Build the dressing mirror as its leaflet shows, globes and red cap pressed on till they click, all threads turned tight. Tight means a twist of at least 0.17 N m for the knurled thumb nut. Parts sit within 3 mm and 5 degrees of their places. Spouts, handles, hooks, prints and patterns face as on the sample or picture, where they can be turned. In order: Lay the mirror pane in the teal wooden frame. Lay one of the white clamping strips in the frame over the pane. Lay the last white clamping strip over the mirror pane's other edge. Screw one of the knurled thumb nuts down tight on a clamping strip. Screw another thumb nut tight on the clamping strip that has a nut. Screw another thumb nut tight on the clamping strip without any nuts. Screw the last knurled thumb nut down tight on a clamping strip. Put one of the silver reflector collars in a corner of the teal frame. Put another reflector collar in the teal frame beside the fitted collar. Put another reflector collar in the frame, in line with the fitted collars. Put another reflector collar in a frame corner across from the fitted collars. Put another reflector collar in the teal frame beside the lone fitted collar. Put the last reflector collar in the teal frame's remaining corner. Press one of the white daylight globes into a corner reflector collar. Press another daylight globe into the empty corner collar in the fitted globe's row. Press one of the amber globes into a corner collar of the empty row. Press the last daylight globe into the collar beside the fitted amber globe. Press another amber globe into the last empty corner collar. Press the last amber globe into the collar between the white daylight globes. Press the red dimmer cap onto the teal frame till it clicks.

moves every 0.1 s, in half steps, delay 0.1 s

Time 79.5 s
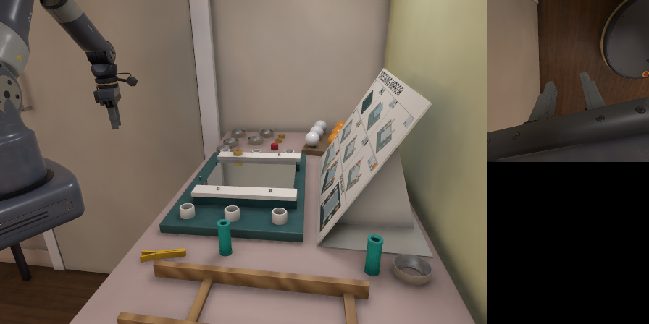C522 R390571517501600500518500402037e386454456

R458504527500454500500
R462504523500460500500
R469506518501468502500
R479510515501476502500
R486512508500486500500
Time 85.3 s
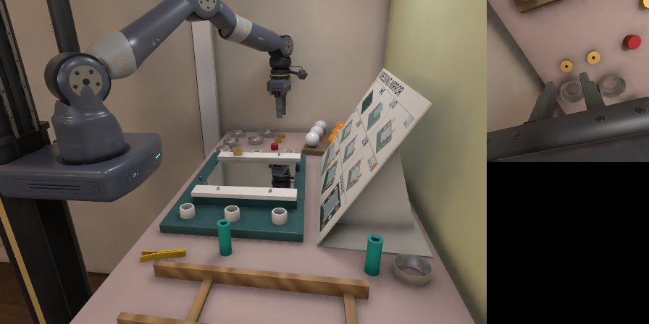C522 R529575539500600500463500407037e470482489

R498500501
hold
hold
R498518497
R499538494
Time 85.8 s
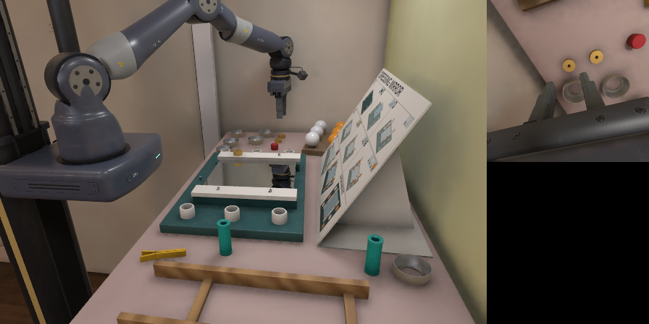C522 R529575540500600500463500407037e470483489

R499556494
R498560497
R499554498
R499542498
R499530498
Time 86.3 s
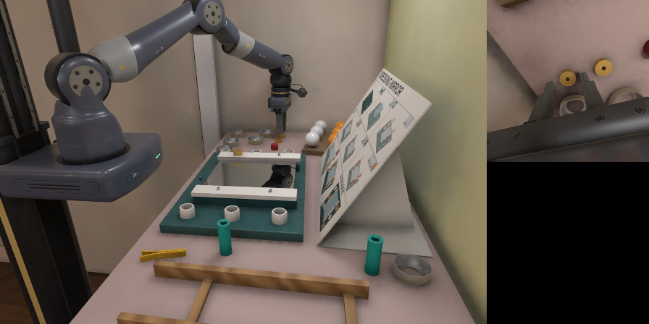C522 R530590539500600500463500407037e473490491

R497520499
R497508499
hold
R499498498
hold
R499498498501500502463
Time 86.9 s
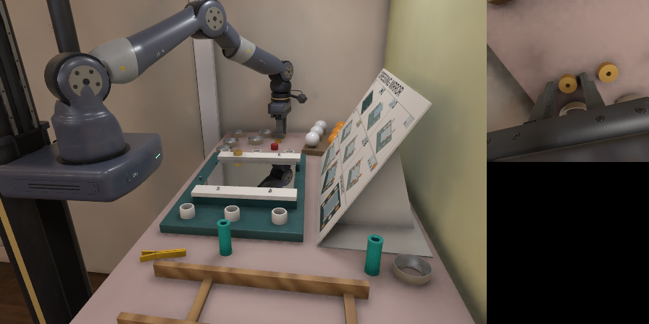C522 R529594539500600500463500407037e474493491

hold
hold
hold
hold
hold
R497494499
